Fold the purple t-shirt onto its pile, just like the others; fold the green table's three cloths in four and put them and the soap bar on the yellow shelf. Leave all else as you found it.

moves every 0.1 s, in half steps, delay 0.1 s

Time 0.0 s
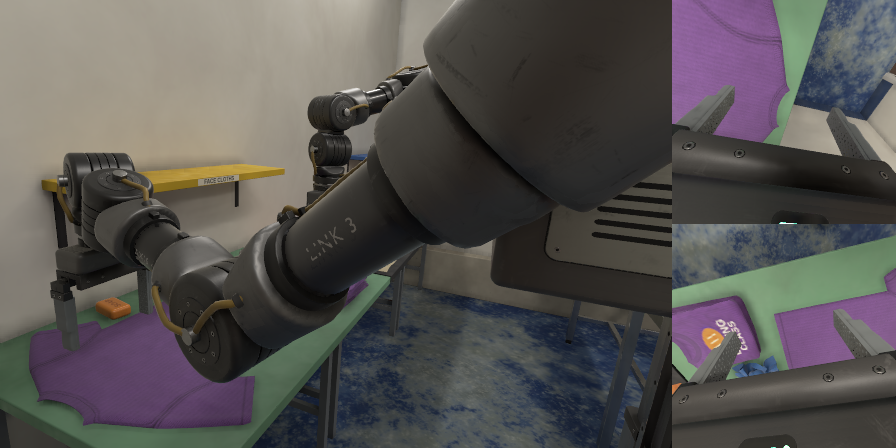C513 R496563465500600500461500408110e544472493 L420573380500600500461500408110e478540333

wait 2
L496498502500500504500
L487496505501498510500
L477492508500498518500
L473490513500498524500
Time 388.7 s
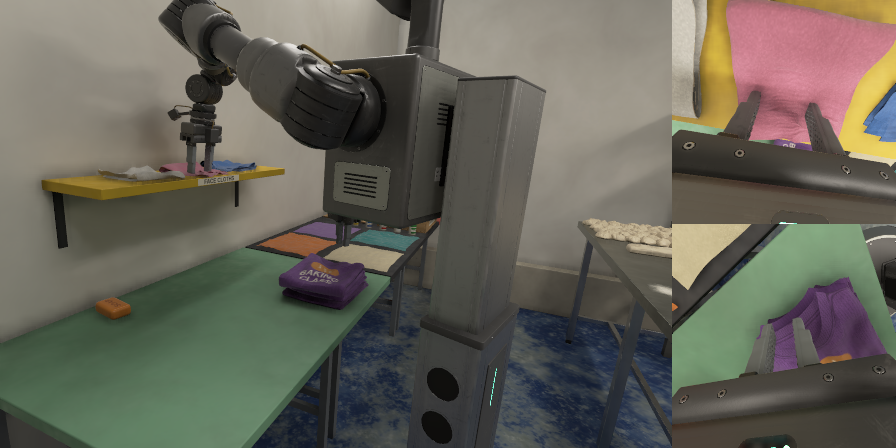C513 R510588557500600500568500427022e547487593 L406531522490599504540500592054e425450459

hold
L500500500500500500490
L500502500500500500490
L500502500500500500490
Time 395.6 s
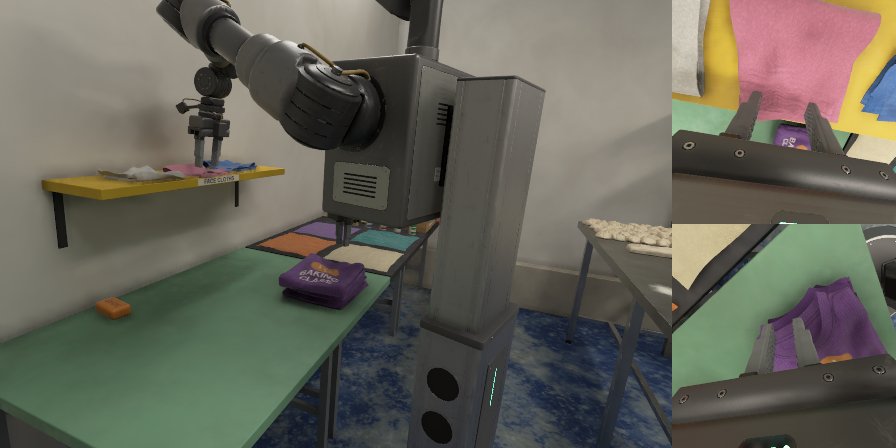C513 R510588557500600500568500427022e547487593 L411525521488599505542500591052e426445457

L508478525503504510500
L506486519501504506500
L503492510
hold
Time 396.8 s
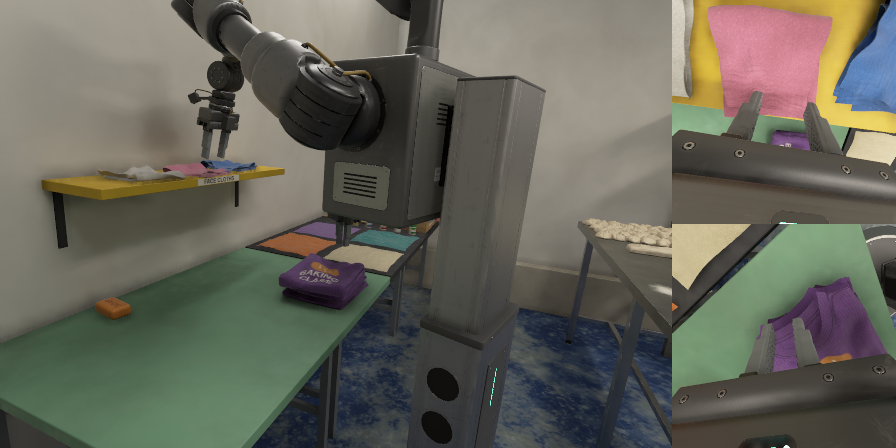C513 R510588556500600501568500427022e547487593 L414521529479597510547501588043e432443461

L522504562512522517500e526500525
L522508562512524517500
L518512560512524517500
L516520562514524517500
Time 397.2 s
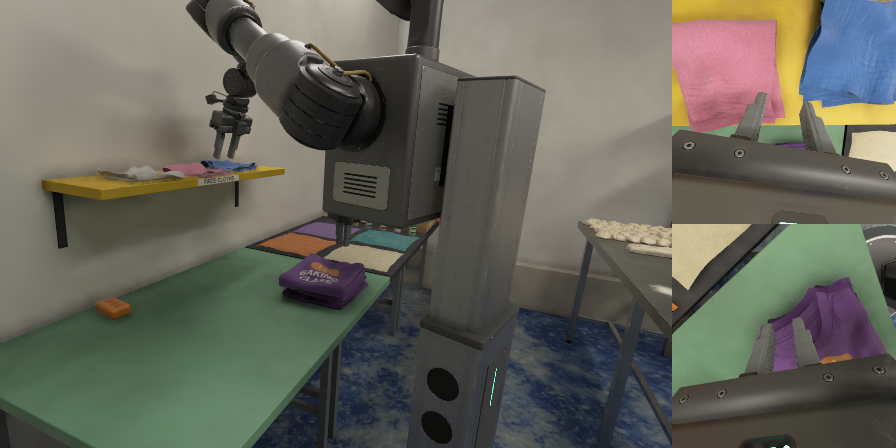C513 R510588557500600500568500427022e547487593 L418521541471593521560501580040e437443466

L511524557513520515500
L506524545509516513500
L503516526507510509500
L501506510
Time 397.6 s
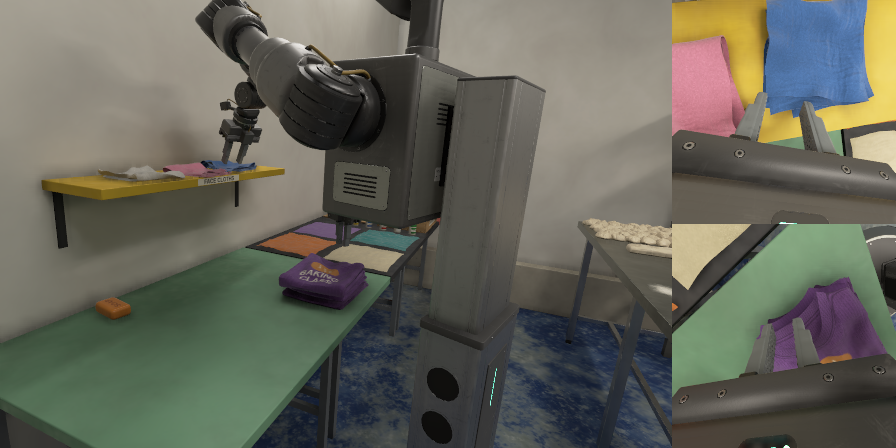C513 R510588557500600500568500427022e547487593 L420526553465588533571502571040e440447471

hold
hold
hold
L500512502500504500500
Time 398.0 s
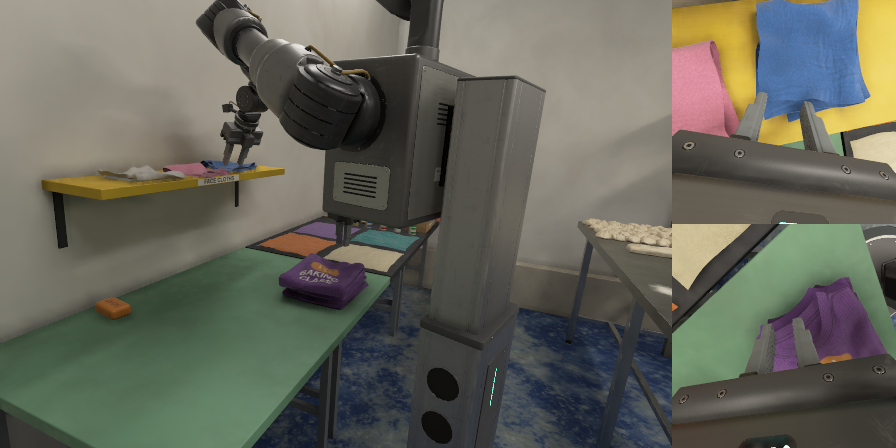C513 R510588556500600500568500427022e547487593 L420527554464586535572502569040e439448471

L500520502498506500500
L500520502
L500512500
L502510500
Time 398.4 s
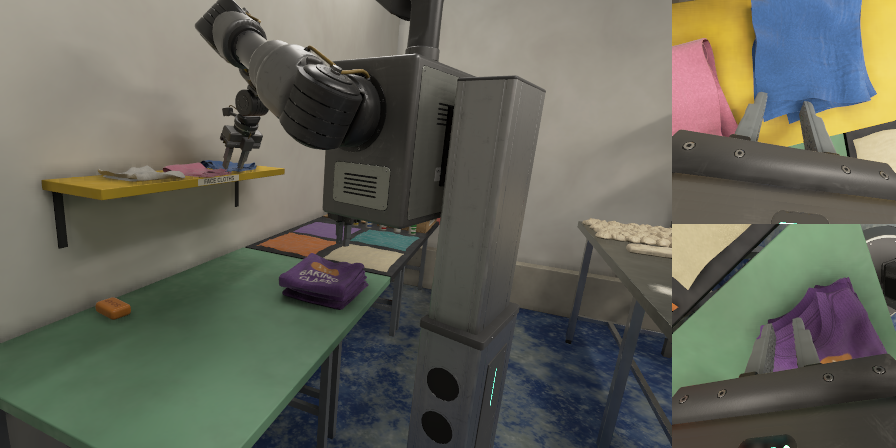C513 R510588557500600500568500427022e547487593 L420530554465587535574502567040e439450472

hold
L500506500
L500506500500500500500
hold
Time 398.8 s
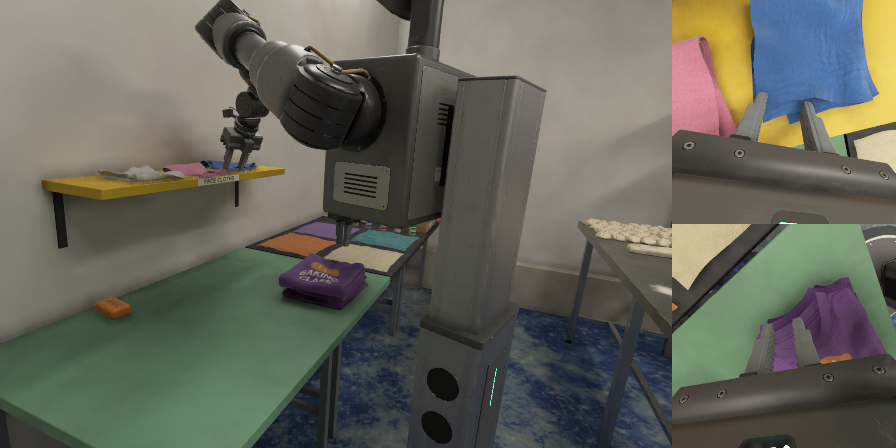C513 R510588556500600501568500427022e547487593 L420530554465586536574502567040e438450472

hold
L498506496500508500491
L497506494498514500500
L497506494498512500500
hold
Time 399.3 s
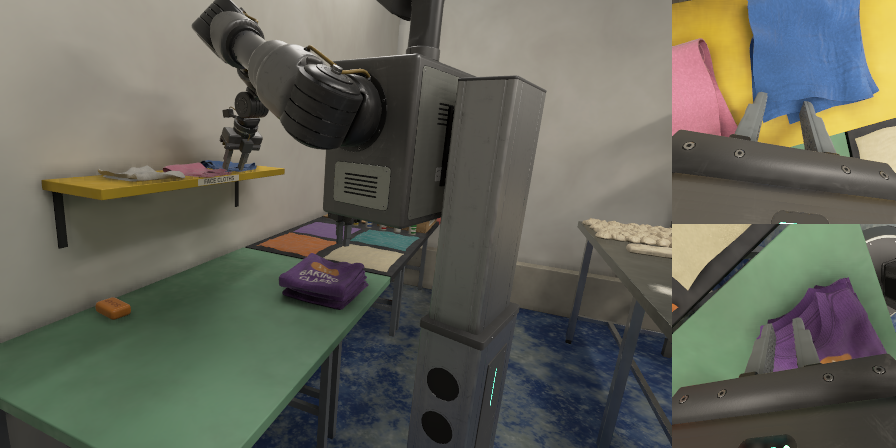C513 R510588557500600500568500427022e547487593 L420530554466586537577503564040e437450470

hold
hold
hold
hold
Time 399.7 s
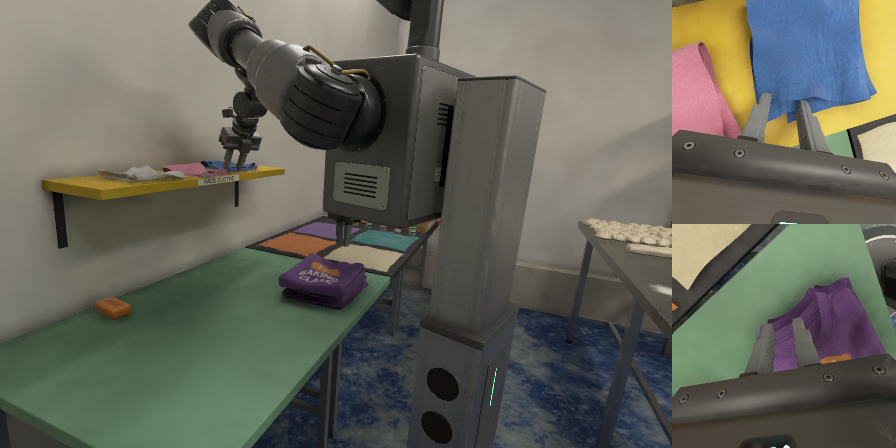C513 R510588557500600500568500427022e547487593 L420530554467586538578503562031e436450470

L496506496498506500492
L495504493498512500500
L495504493498510500500
hold
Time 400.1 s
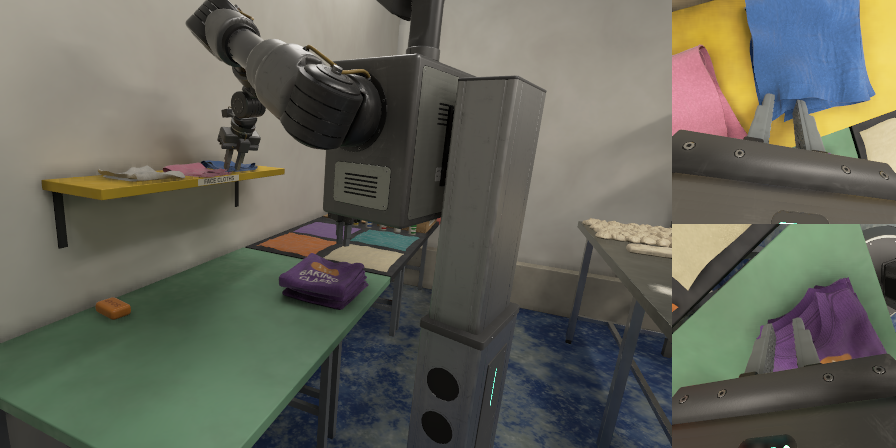C513 R510588557500600500568500427022e547487593 L420530553468586539581503558023e435449468

hold
hold
hold
hold
L498504496500508500493
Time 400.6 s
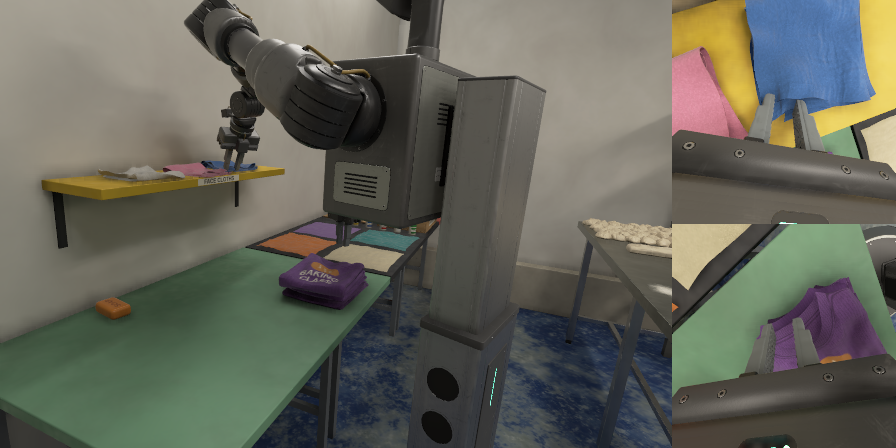C513 R510588557500600500568500427022e547487593 L419530553469586539582504557023e434449468

R500500500 L497504494498514502500
L495504493498512502493
hold
hold
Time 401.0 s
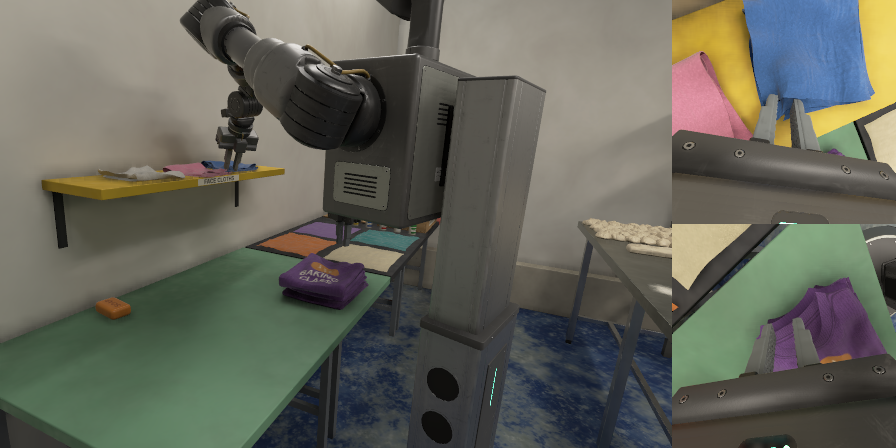C513 R510588557500600500568500427022e547487593 L419530552471586541585505552017e433449466

hold
hold
L498504500500500500497
L500504500500500500492
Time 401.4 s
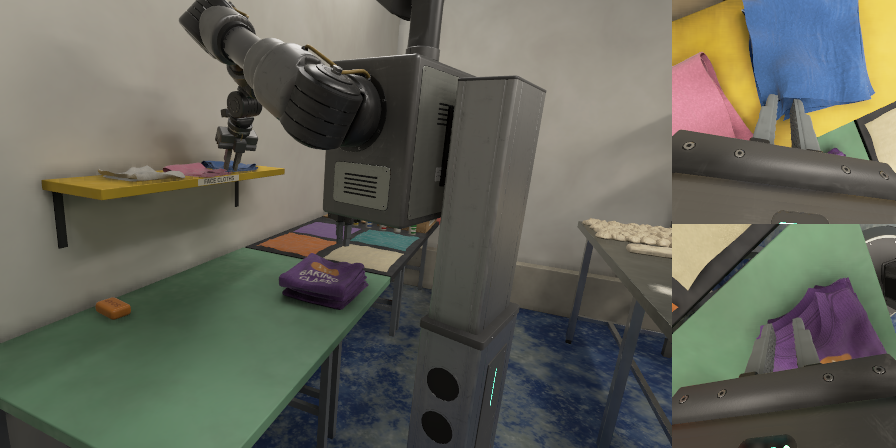C513 R510588557500600500568500427022e547487593 L419530552471586541586505551014e433449466

hold
L500504500498500500508
hold
hold
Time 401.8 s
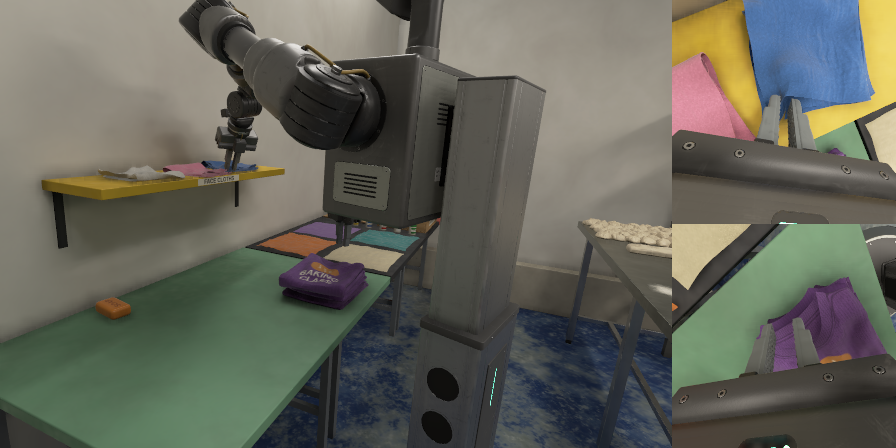C513 R510588557500600500568500427022e547487593 L419530552471586541586505551016e433449466

hold
L498500498505500488500
L498496498510500481500
L498488500510500485500
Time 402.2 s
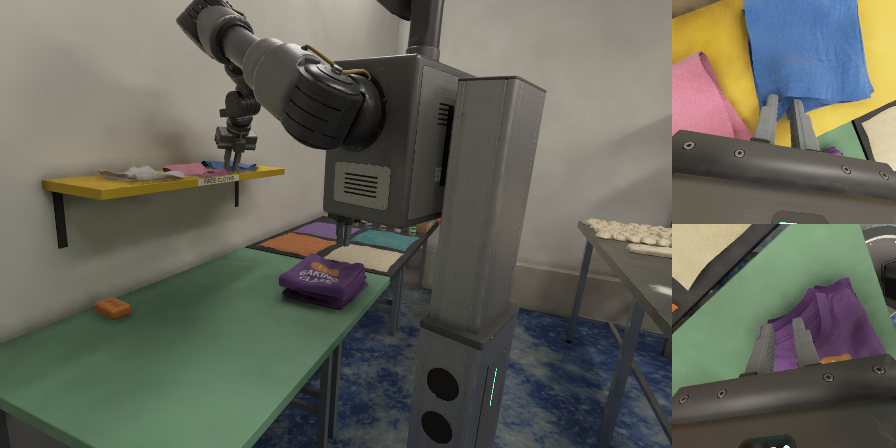C513 R510588557500600500568500427022e547487593 L419530552474587543586500551016e431449465

L500480498
L509470495e507474489
L513464489
L513466485
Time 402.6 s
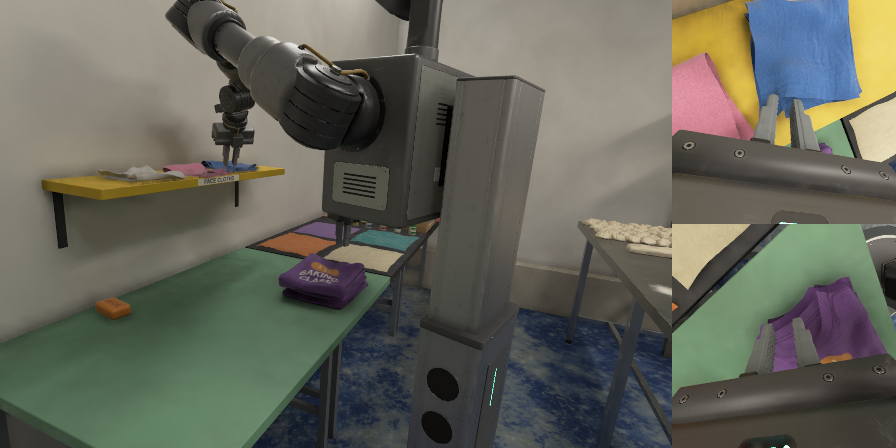C513 R510588557500600500568500427022e547487593 L419526551478586546586494551016e429447461

L508476483
L503490488
L500498496
hold
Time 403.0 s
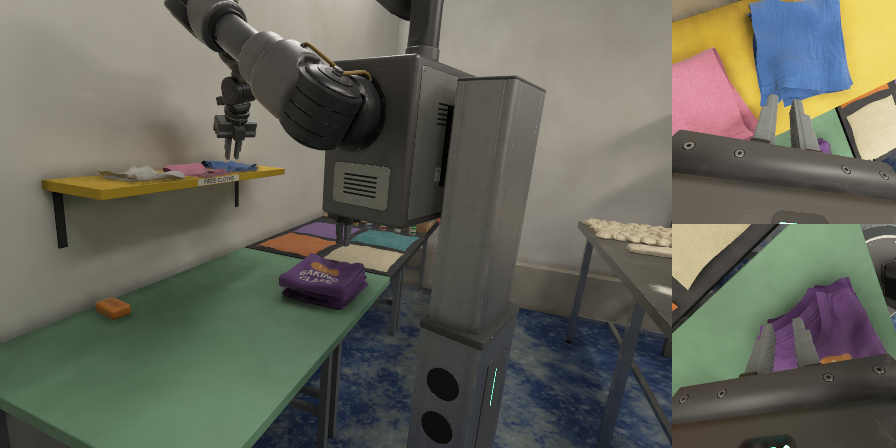C513 R510588556500600501568500427022e547487593 L421522548478586546586494551016e429443458

hold
hold
L512490479496494502540
L524482456491490505540
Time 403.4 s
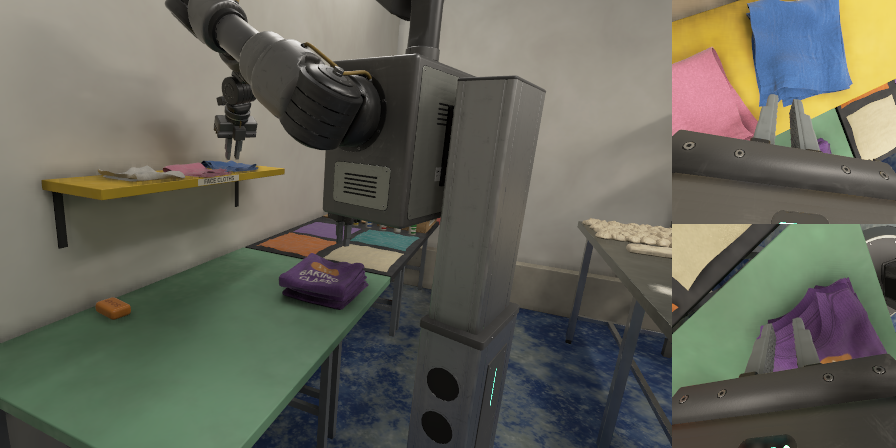C513 R510588557500600500568500427022e547487593 L421522548478586545585495552016e429443458

L535480429489486507540
L537490409487482507540
L536504401488482503539
L530518398488482499500e499474468
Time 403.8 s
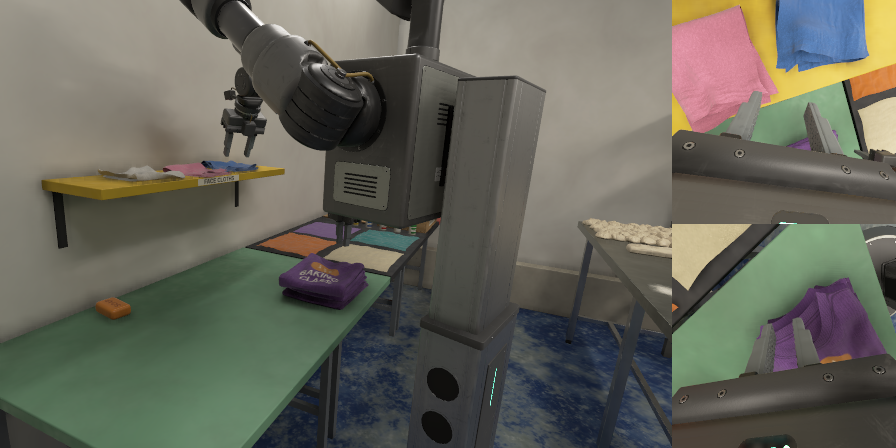C513 R510588557500600500568500427022e547487593 L429519533470588536579503561058e432436454

L524532400490484495500e489484467
L520542401491486493500
L509548402491488493500
L499554405493488493500
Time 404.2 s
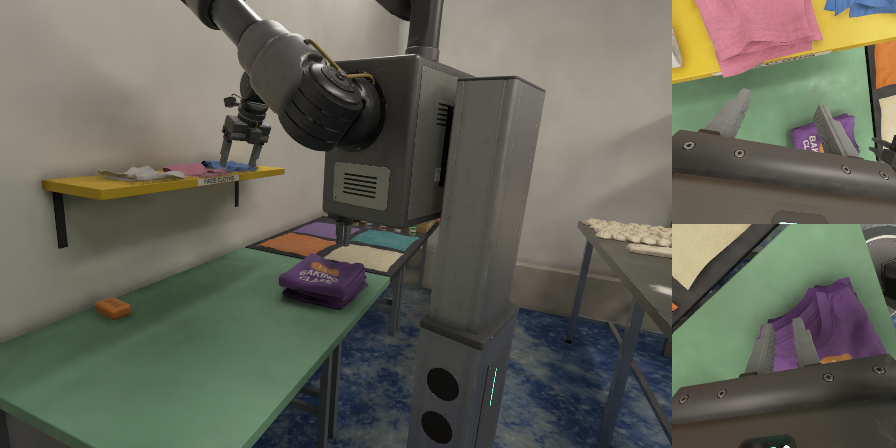C513 R510588557500600500568500427022e547487593 L434525513469591527573504568076e430432448

L487560410496488496500
L480566418498490498500
L475570423500492500500e460536478
L475574427500492500500e460542480
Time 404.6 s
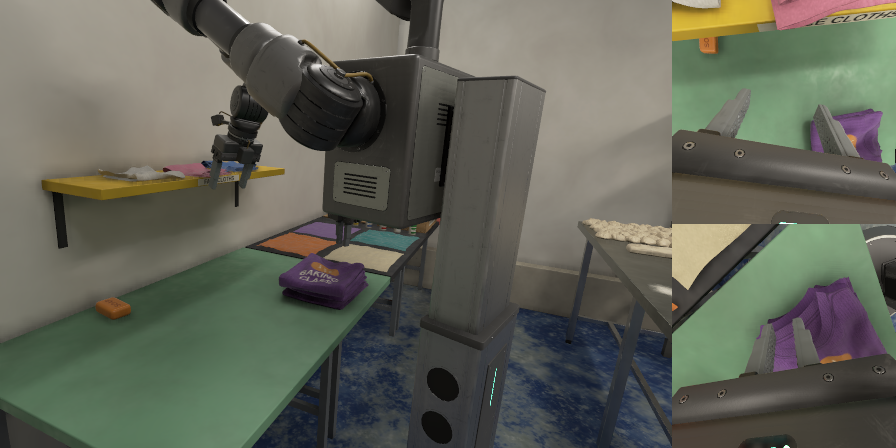C513 R510588557500600500568500427022e547487593 L431538495470592523568504574076e422438441

L476574431500492500500e460550482
L476576433500492500500e458560482
L476578433502492500500e450578475
L474580435502492500500e445592465
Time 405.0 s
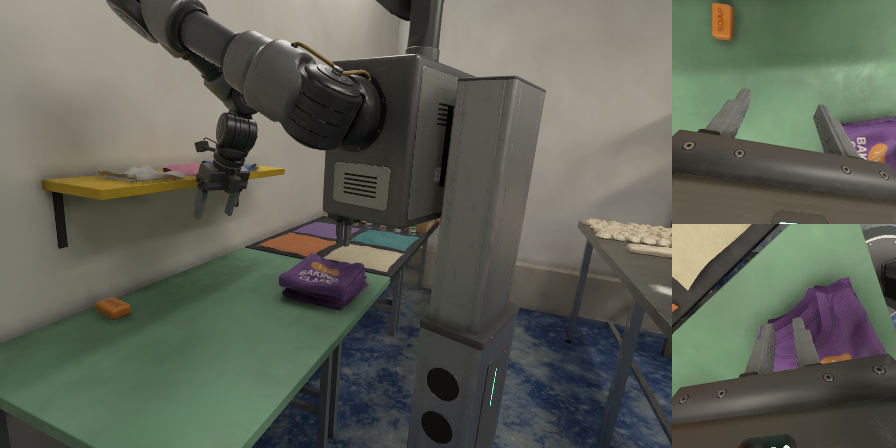C513 R510588557500600500568500427022e547487593 L426554481468592522563503577076e413448437

L474580437502494500500
L472580439504494502500
L465578442507494509500e459604442
L457576448509494511500e463610424
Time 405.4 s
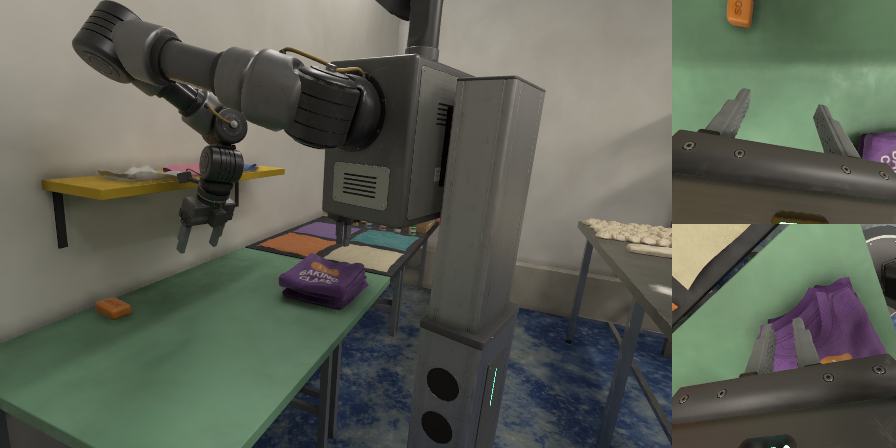C513 R510588557500600500568500427022e547487593 L420571468466591523559502580076e403467429

L446576455511496513500e470614397
L437574462511496513500e484616372
L431572469513496513500e496604357
L426570479515494515500e509588360
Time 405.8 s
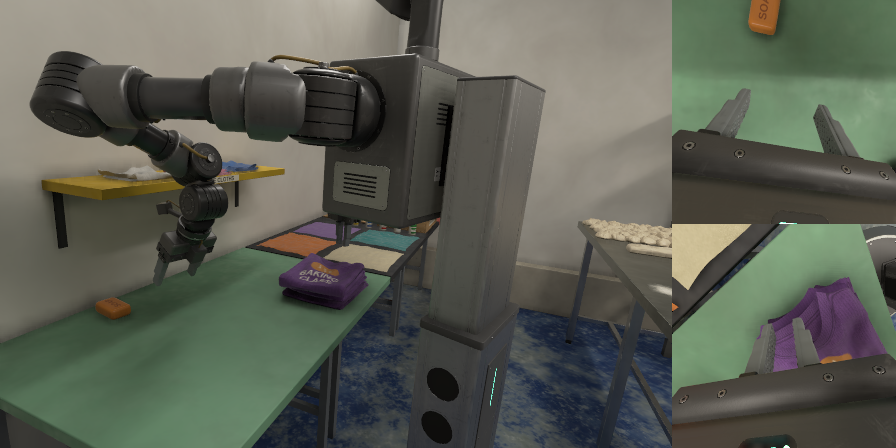C513 R510588557500600500568500427022e547487593 L409587459458586527556501583076e397490409

L422564496514496517500e521574391
L418560514514496519500e519562429
L415552530514498519500e515552473
L410542538514500519500
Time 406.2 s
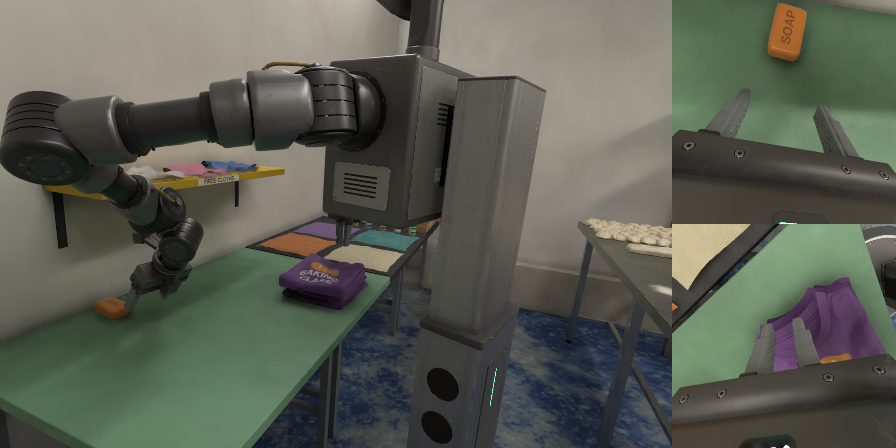C513 R510588556500600501568500427022e547487593 L393601458446578533553501585076e400506387

L426526537513502515500e506530505
L443510531511502511500e506526501
L470500521e504516498
Le502508498
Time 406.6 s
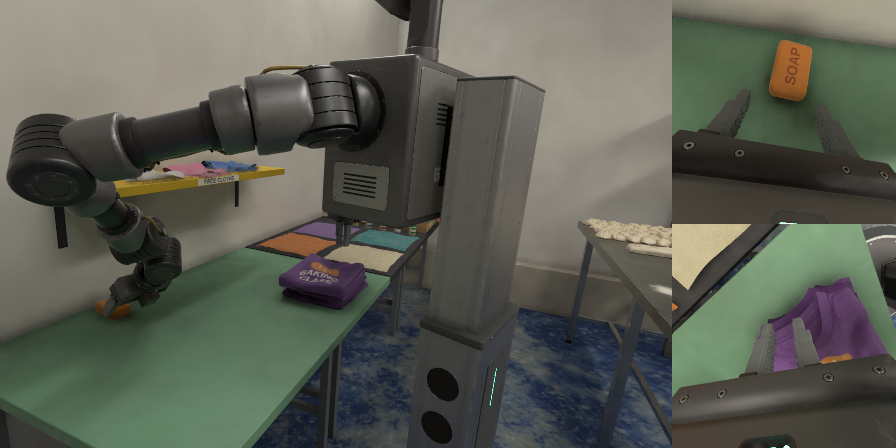C513 R510588557500600500568500427022e547487593 L378606463439570537553501585076e401514387

hold
hold
hold
L500498502
L498500504
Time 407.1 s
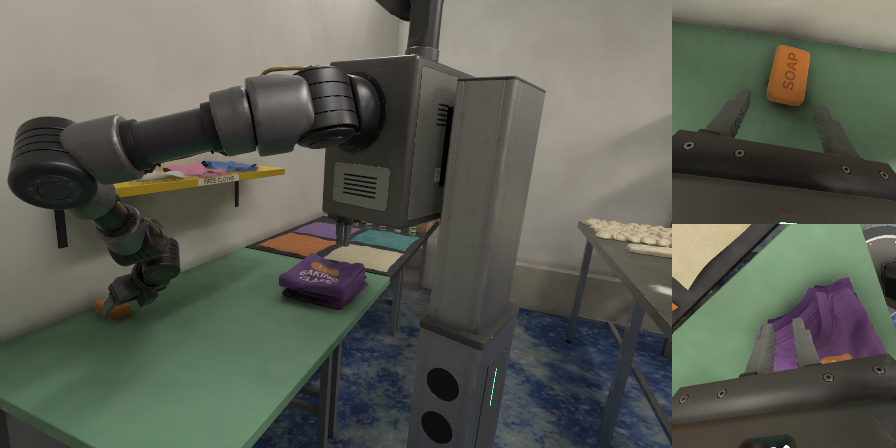C513 R510588557500600500568500427022e547487593 L378606464439570538553500585076e402515387

L491504509
L481510514
L470514521
L465516527
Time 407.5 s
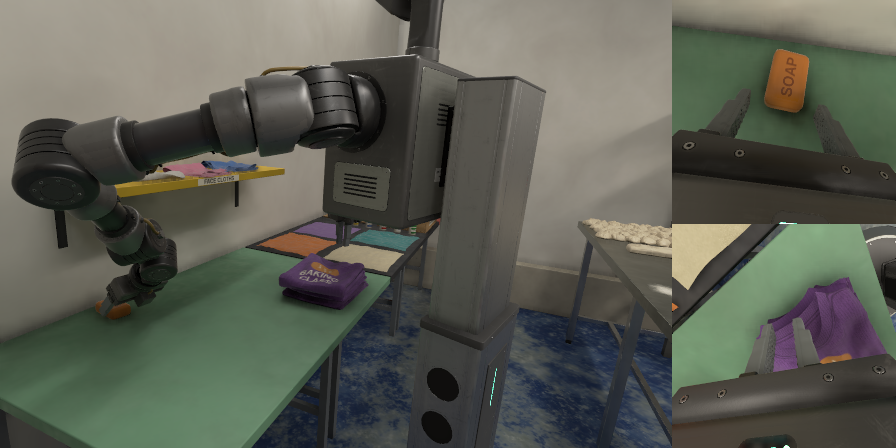C513 R510588557500600500568500427022e547487593 L375607466439570538553500584076e401515389

L470514523
L476510518
L481510512
L483510512
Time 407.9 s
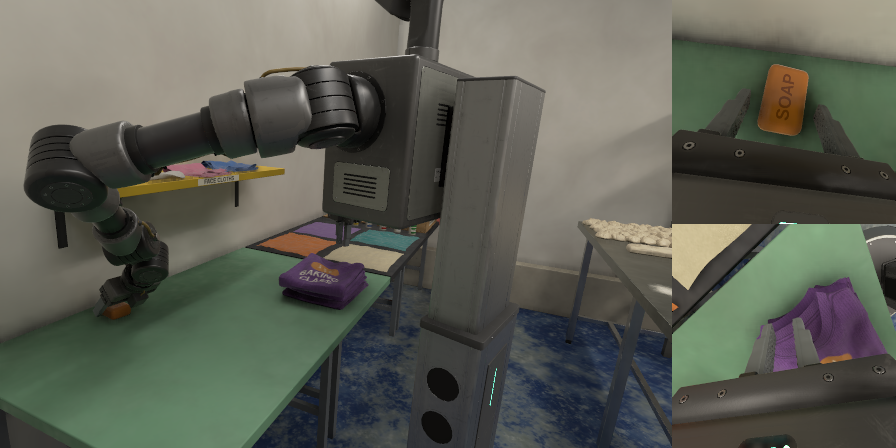C513 R510588557500600500568500427022e547487593 L369610471439570538553500585076e401517394

L485512509
L489508507
L494504503
L498500502
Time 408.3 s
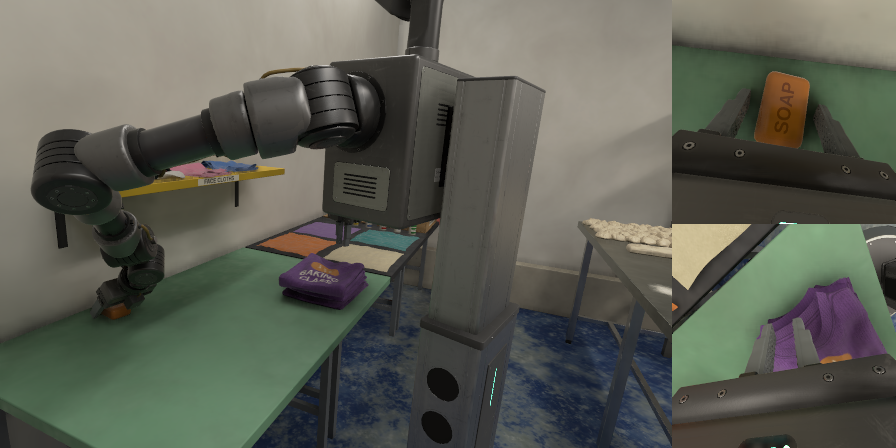C513 R510588557500600500568500427022e547487593 L366612473439570538553500585076e401519396

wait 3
L500500500500500500493
hold
hold
L500500500500500500493
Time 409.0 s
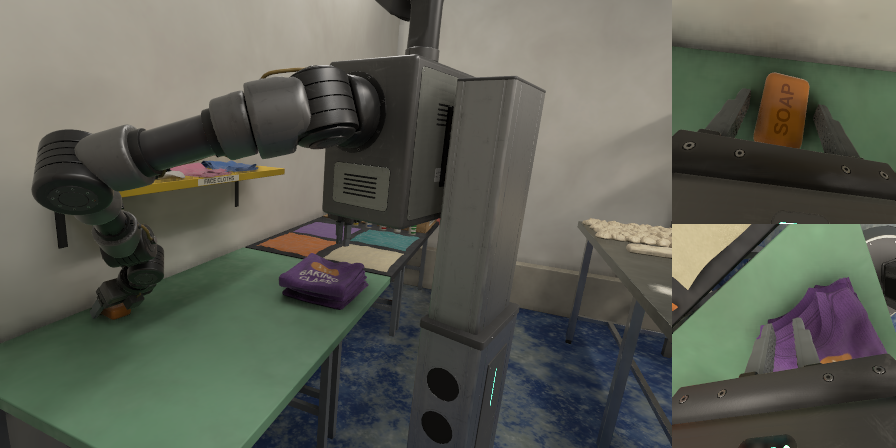C513 R510588557500600500568500427022e547487593 L366612473439570538553500585072e401519397

L500500500500500500493
L500500500500500500493
L500500500500500500493
L500500500500500500493
